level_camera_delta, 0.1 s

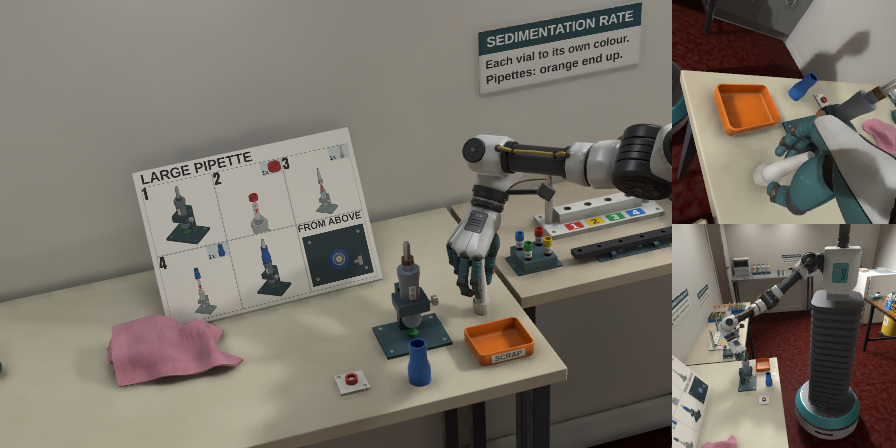R 161 1053 1575, 0 100 0, -58 -1 -81, 32, tips 14 23 124, 24 70 125, 6 70 125, -10 40 63, -22 40 56. Base. Camera 1910, -5 50 87, 100 10 0

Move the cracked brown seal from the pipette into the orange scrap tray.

R501497500500501500501t500500500i500501500m500500500r500500502l500500503 B500500500
